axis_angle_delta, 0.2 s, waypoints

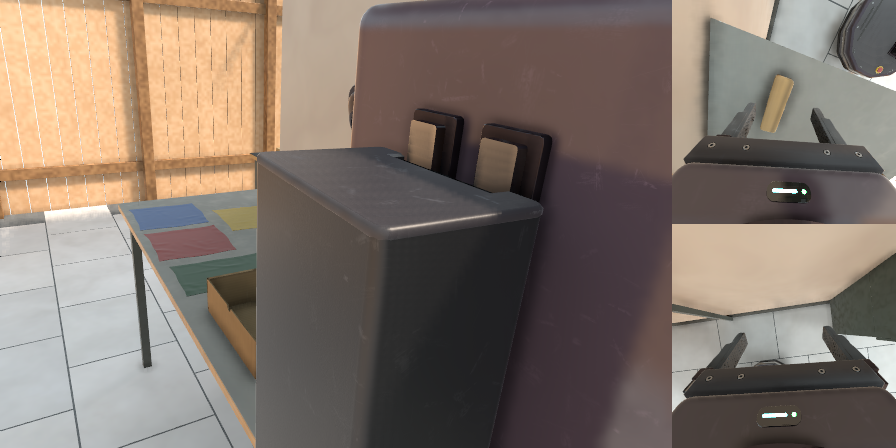R 521 -199 1004, 43 0 -90, 0 -100 0, 110. L 548 406 948, 0 0 -100, -95 -30 0, 80. Base. Camera -242 -196 1461, 47 81 -34, 88 -48 6

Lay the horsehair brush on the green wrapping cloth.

right position: 0.0 -0.1 0.0
left position: 0.6 3.1 -4.0; rotation: 0.00 0.01 -1.00 5.5; gripper: 7.6
base: 0.0 0.0 0.0
